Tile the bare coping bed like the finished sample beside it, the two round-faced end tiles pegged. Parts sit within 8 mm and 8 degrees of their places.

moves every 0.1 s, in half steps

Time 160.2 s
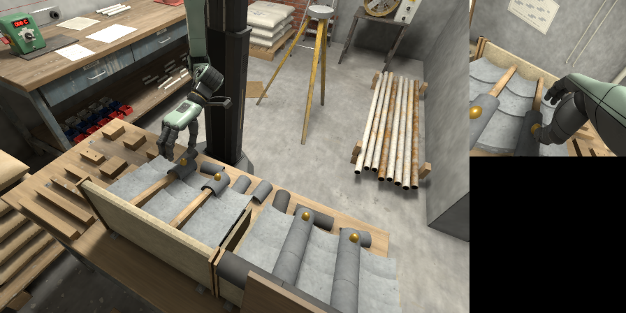C546 R457643394485591462436462433069t520512649i531600650m508600650r487549579e465630517

R402494542490520497500t500501500
R403494541490520497500
R408496540489520498500
R428498533492516499500
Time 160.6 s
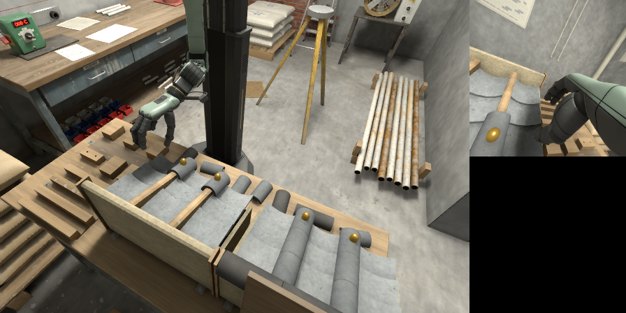C546 R436642403482589457426460446068t520513649i531600650m508600650r487549579e463630528

R452498523496510501500
R475500510498506501500
R491500501
hold
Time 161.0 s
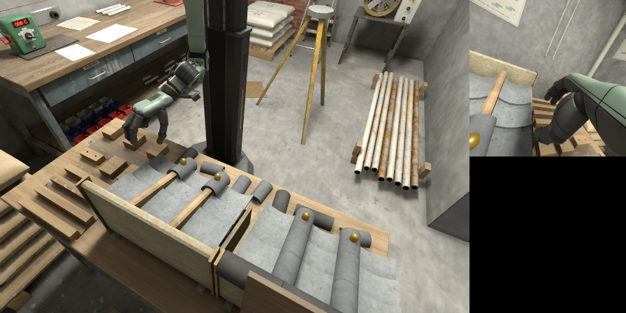C546 R431641405481588457424459450068t520513649i531600650m508600650r487549579e463630531

hold
hold
B500500502
B500500507
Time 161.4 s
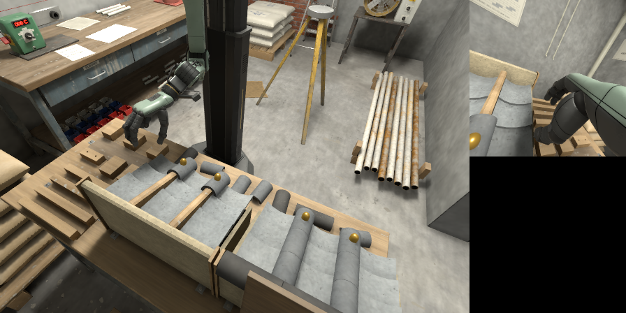C546 R432641405481588457424459449068t520513649i531600650m508600650r487549579e463630530

B499500512
B498500518
B498500523
B498500527
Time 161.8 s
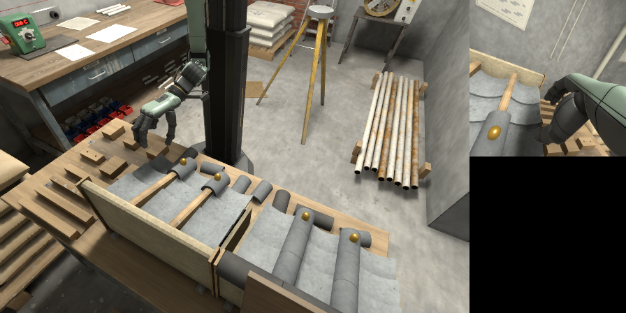C546 R440641403484588456428459445068t520513649i531600650m508600650r487549579e464630530

R502500499 B498500532
B497500537
B497500541
R501500502 B497500545
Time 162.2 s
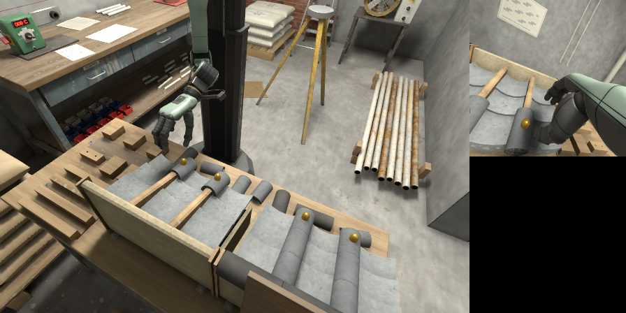C546 R458641401489588454434459437068t520513649i531600650m508600650r487549579e466630530

B497500549
B496500553
B495500556
B495500559
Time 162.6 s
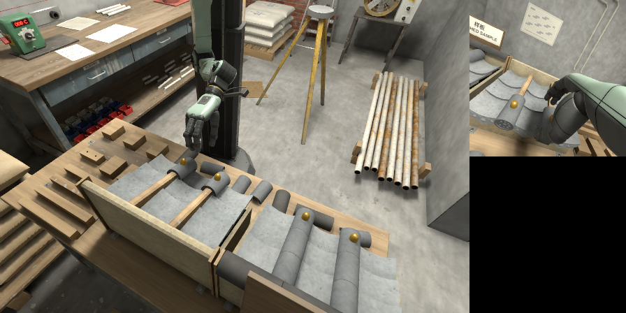C546 R482642402497588453446459427068t520513649i531600650m508600650r487549579e469630530

R501498502 B496500562
B496500564
B495500566
B494500567
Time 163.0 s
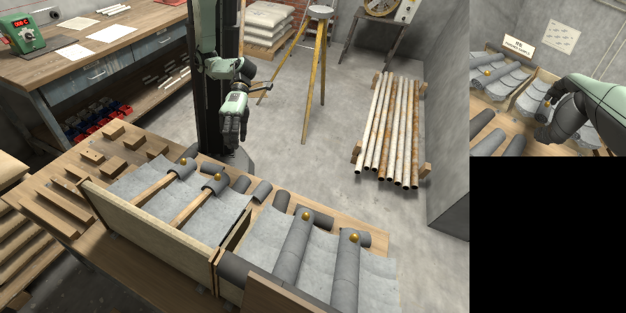C546 R511642408506588453462459417068t520513649i531600650m508600650r487549579e472630531

B495500569
B495500570
B495500570
B495500569
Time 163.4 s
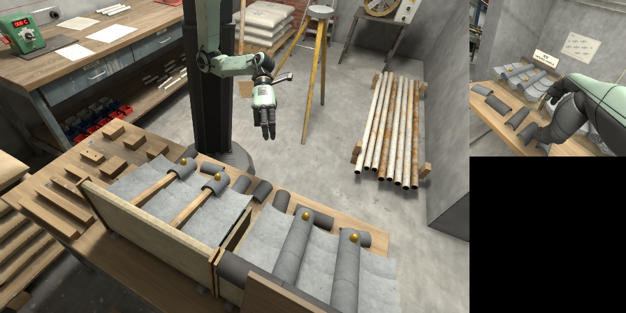C546 R540641421516588455480459411068t520513649i531600650m508600650r487549579e475630533

R500500500 B495500569
B494500568
B494500567
B495500565
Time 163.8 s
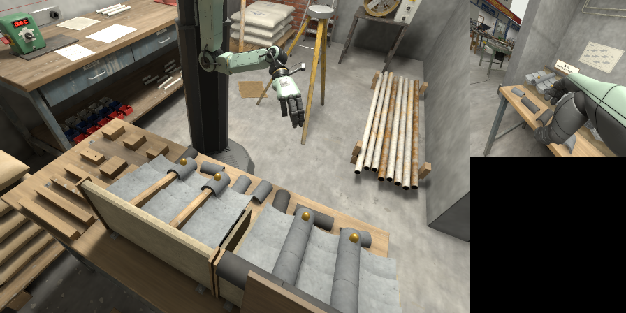C546 R562641437524588459497459409068t520513649i531600650m508600650r487549579e478630536

B496500563
B496500561
B495500558
B495500555
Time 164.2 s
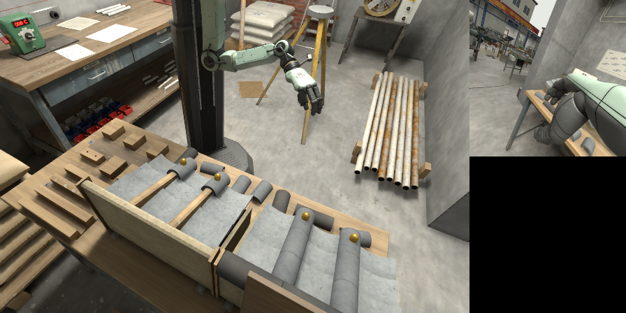C546 R583642459532588465516459410068t520513649i531600650m508600650r487549579e480630538

B496500551
B497500547
B497500543
B497500539
